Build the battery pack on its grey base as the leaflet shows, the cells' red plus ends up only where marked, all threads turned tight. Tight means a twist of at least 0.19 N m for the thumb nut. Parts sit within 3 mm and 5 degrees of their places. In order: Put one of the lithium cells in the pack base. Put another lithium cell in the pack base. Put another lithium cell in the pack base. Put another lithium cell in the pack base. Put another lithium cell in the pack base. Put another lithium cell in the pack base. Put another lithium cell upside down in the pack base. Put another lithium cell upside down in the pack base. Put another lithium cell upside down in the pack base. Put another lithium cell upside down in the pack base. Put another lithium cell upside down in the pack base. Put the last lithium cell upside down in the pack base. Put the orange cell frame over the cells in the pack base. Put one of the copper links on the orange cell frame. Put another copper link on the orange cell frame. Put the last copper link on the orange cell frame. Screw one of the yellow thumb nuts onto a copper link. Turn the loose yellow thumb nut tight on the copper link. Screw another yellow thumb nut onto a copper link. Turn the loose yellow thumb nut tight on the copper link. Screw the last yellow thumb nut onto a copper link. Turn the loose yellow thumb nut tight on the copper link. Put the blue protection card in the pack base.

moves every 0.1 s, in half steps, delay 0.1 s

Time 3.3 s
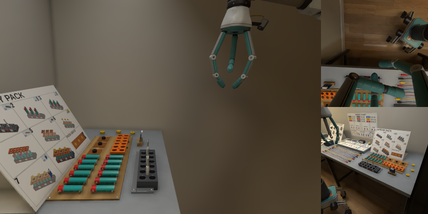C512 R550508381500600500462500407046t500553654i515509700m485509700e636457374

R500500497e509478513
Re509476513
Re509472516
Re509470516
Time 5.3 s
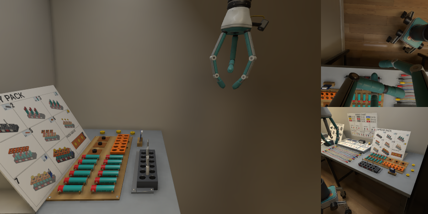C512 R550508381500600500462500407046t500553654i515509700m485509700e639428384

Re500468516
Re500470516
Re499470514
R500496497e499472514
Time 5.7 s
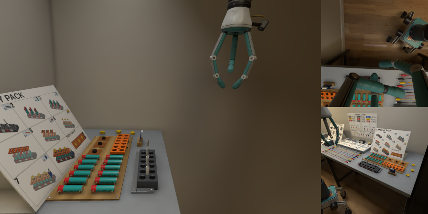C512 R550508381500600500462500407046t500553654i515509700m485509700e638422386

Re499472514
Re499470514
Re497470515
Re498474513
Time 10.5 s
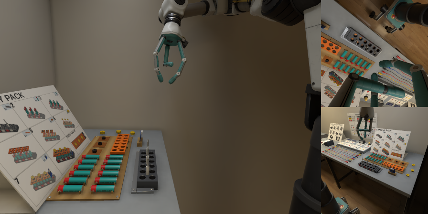C512 R502508401490592462526466410046t500553654i515509700m485509700e581418474

R407444383428492559500e511576518
R390440406435504563500e506580517
R374444434446516565500e497580513
R365460463458526562500e486582510
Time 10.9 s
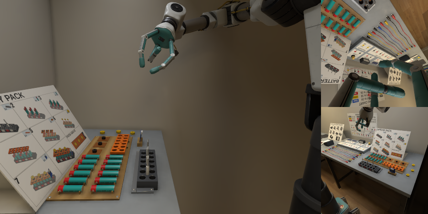C512 R486498381468565431544445429046t500553654i515509700m485509700e582430478

R364484492472536554500
R372516515488542544500
R386548532504544532500
R407578542517542520500
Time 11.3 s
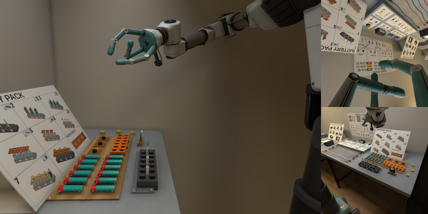C512 R463495380441541431547448429046t500553654i515509700m485509700e579443479

R431602546529538509500
R455614544535532500500
R479618538539524490500
R496612532540516486500e472534495
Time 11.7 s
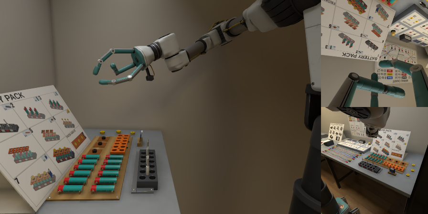C512 R451511389427545449534461415046t500553654i515509700m485509700e573451479

R507598527535510485500e474524496
R511578520530506486500e477510498
R512554514520504491500e485502498
R510530506513502493500
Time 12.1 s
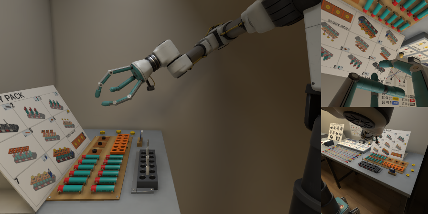C512 R451527394428559463527475407046t500553654i515509700m485509700e569456478

hold
hold
hold
R501496498
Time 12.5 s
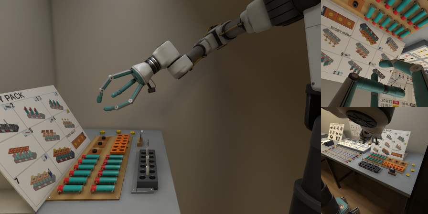C512 R452531395429562466526478406046t500553654i515509700m485509700e567457477

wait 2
R498498500502500501500
R492502508507500502500
R480508519513500503500
R468516531521500501500
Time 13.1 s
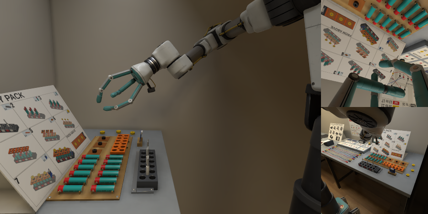C512 R452531396429562466526479406046t500553654i515509700m485509700e567457477

R457522542527500500500
R448528550534500498500
R442534558542498496500
R440538566548496494500
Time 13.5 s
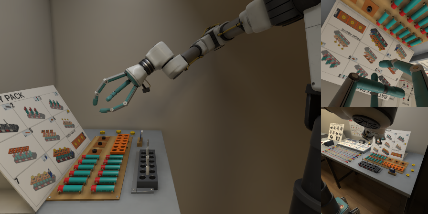C512 R446534402429566474526491404046t500553654i515509700m485509700e563458476

R443544570553492489500e445524479
R447546569555488482500e440524476
R455548567557484473500e435528471
R465550558557478465500e430526466
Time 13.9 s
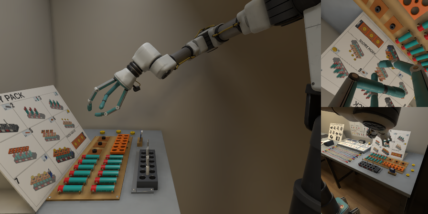C512 R436542414433574490530515406046t500553654i515509700m485509700e555462473

R477548549556472459500e429526462
R490546535550466453500e423520457
R503542520544460446500e425518455
R516536504537452441500e424518451
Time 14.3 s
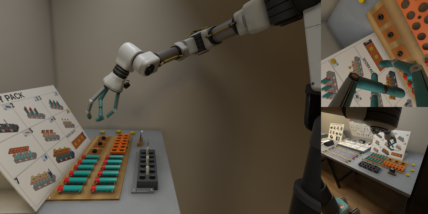C512 R432551425450586507547533419046t500553654i515509700m485509700e543466468

R526530487528446437500e425514448
R537520474520442437500e429514447
R542510461511440437500e433510447
R548500451503438439500e437512446
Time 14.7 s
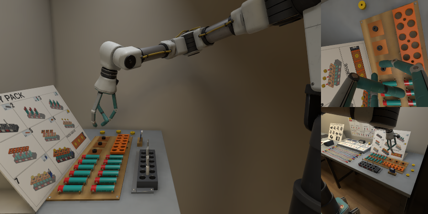C512 R437558425478597512577525441046t500553654i515509700m485509700e532468460

R548492445496438441500
R547486441488440445500
R545480441484442452500
R542476444484448459500
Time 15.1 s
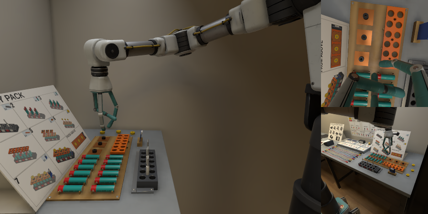C512 R446558417506599509595497470046t500553654i515509700m485509700e522469452

R537476450483456465500
R531478457485464471500
R523480468486472479500
R517486477490480486500
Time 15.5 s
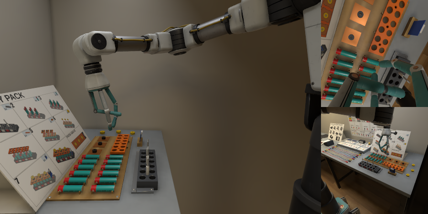C512 R453555409525597504597475497046t500553654i515509700m485509700e516469446

R511490487
hold
hold
hold
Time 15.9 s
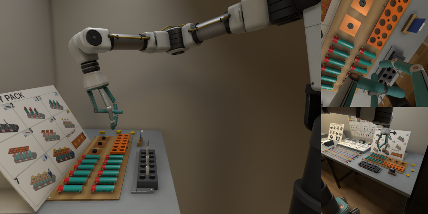C512 R455553406530595502595469507046t500553654i515509700m485509700e515469445

R499524494500500494500
R492552492501500487500
R486592487502498477500
R480614484504498474500
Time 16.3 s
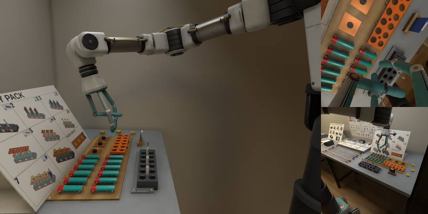C512 R455558405534594502594466507046t500553654i515509700m485509700e513470442

R486610485503498479500
R493588489503500487500
R499552494
R501528498501500498500
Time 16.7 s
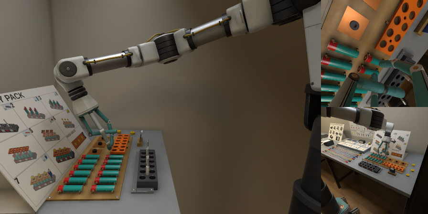C512 R453574403545589503589454507046t500553654i515509700m485509700e505479425

hold
hold
hold
hold
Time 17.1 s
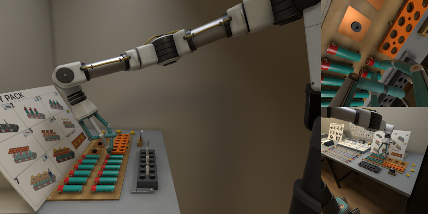C512 R452576403546589504588454507046t500553654i515509700m485509700e504481422

R504510499500500502500
R504526501
R506538500
R506540500500500502500
R504528499
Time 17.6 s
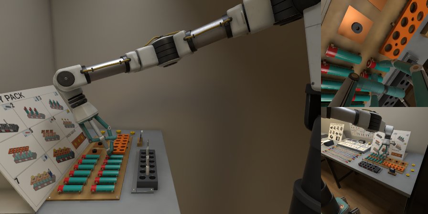C512 R453580404546589504589454507046t500553654i515509700m485509700e504483420

hold
R504504499
hold
hold
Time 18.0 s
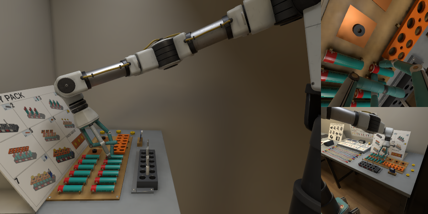C512 R453584404545589504589455507046t500553654i515509700m485509700e505485419

hold
hold
Ri498499500m502499500
Ri495497501m505497501
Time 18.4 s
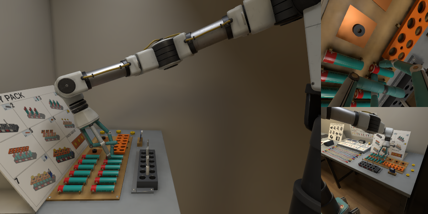C512 R453584404545589504589455507046t500553654i515509700m485509700e505485419

hold
Ri495498501
Ri493497499m507498499
hold
hold
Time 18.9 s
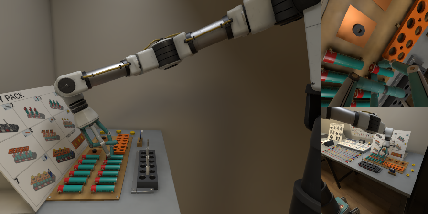C512 R453584404545589504589455507043t500553654i513507702m486507702e505485419

Rm507498499
hold
hold
R503476497
R506454499499500502500
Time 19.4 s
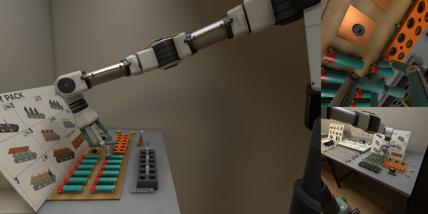C512 R453584404545589504589455507043t500553654i513507702m486507702e505485419

R514440497499500513500
R528438497498500525500e552462617
R542442494497500538500e574460640
R558452492494500551500e598460653
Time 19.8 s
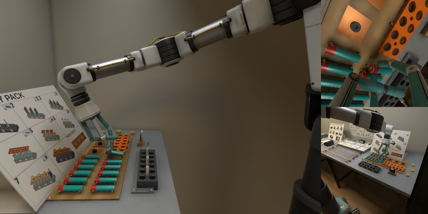C512 R453577404540591504591460507042t500553654i513505702m486506702e508481429

R567464487492500560500
R579478485492500568500
R586488481492500574500
R582496480491498570500
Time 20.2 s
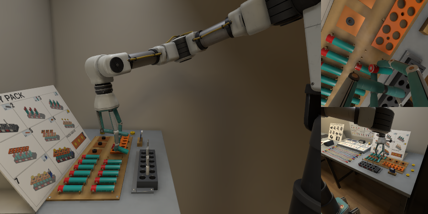C512 R460572403511599502599489508042t500553654i513505702m486507702e525476453

R571498478490498560500
R549498482492498541500
R527498485496498524500
R512498491
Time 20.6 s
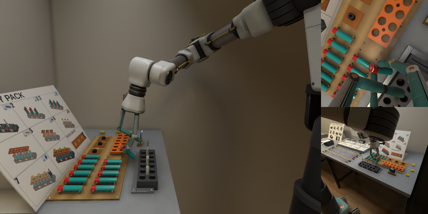C512 R468572401479598499597521508042t500553654i513505702m486507702e544474466

hold
hold
hold
R508498500500500498500
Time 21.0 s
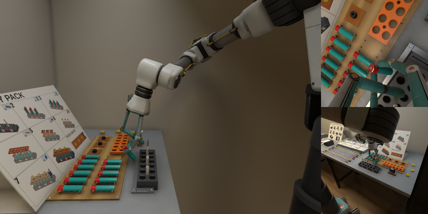C512 R470572399472596498596528508042t500553654i513505702m486507702e547474467

R515498501499502496500
R517494502502502483500
R517488502502502468500
R510482500505500455500
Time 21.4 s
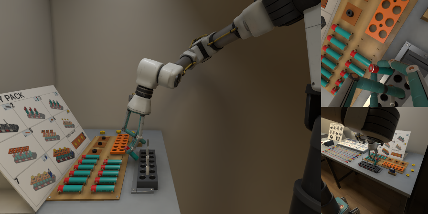C512 R472572400476597498597524507042t500553654i513505702m486507702e547474467

R510482498504500450500
R511484495505498447500
R514486497503498448500
R516490496505498447500
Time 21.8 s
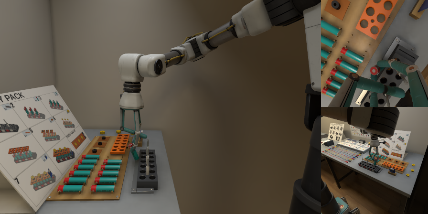C512 R475570400502600500600498508042t500553654i513505702m486506702e538473463

R516490498504500450500
R510476498503500464500
R508458498
R520440499501508498500
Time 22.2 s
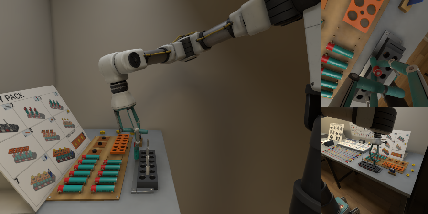C512 R478568400527596502596473508042t500553654i513505702m486506702e529475456

R544436502502516508500
R574454506502530518500
R593478510501538522500
R581508509500532518500
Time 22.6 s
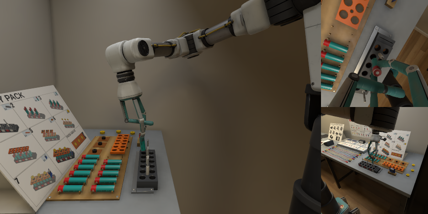C512 R485560401523597500597477498042t500553654i513505702m486506702e533471460

R553524505
R523526501
hold
hold
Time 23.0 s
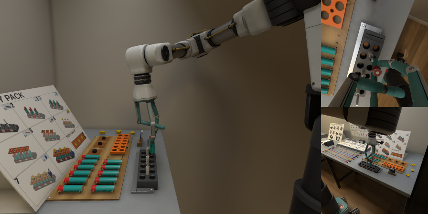C512 R492563402516599498598484487042t500553654i513505702m486507702e543469467

R503500497
hold
hold
R503502497500500510500
